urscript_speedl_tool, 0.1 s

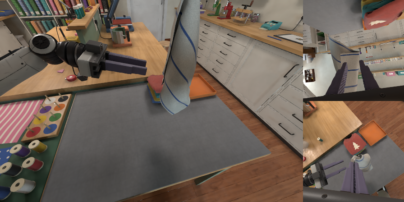R 67 -21 285, -5 91 41, 85 26 -46, 2. L -29 184 333, 97 24 7, -7 -1 100, 35. Base. Head 0 46. Camera 1259, 0 72 70, 100 0 0

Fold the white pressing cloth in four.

speedl(in_tool([0.007, 0.003, 0.010, -0.12, 0.10, 0.35]), a=5) # right
rq_move(255) # right
speedl(in_tool([0.019, -0.025, 0.002, -0.19, -0.03, -0.06]), a=5) # left
rq_move(186) # left
set_base([0.000, 0.000, 0.00])
set_head([0.00, 0.00])
